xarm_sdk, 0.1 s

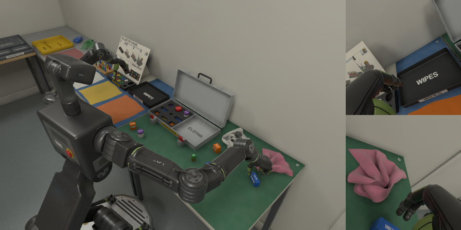R 449 -650 74, 0 -1 -100, 72 -70 0, 43, tips 14 10 125, 24 68 126, 7 68 125, -10 43 56, -22 42 51. L 514 299 247, 0 0 -100, -100 0 0, 96, tips 15 12 123, 21 -106 124, 4 -106 125, -13 -107 122, -28 -104 102. Base. Camera -298 -767 937, 61 49 -62, 61 -79 -2
right.set_servo_cartesian([449.4, -650.3, 74.0, 179.8, 0.4, 45.7])
right.set_gripper_position(377)
right.move_thumb(14.1, 10.2, 124.6)
right.move_index(24.3, 68.1, 125.7)
right.move_middle(6.9, 67.5, 125.1)
right.move_ring(-10.2, 42.9, 55.6)
right.move_little(-21.6, 42.1, 50.8)
left.set_servo_cartesian([514.0, 299.2, 246.6, 179.9, 0.0, -90.0])
left.set_gripper_position(850)
left.move_thumb(15.0, 12.0, 123.1)
left.move_index(21.1, -105.6, 124.2)
left.move_middle(4.0, -106.2, 125.3)
left.move_ring(-12.6, -106.9, 121.5)
left.move_little(-28.2, -104.4, 102.2)
base.move(0.0, 0.0, 0.0)

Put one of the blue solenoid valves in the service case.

right.set_servo_cartesian([449.0, -650.4, 66.3, 180.3, 0.3, 45.3])
right.set_gripper_position(374)
right.move_thumb(15.1, 18.2, 124.6)
right.move_index(23.3, 75.1, 125.7)
right.move_middle(5.9, 75.5, 125.1)
right.move_ring(-10.2, 40.9, 62.6)
right.move_little(-20.6, 40.1, 56.8)
left.set_servo_cartesian([514.0, 299.4, 246.6, 179.9, 0.0, -90.0])
base.move(-0.2, -0.1, 0.0)
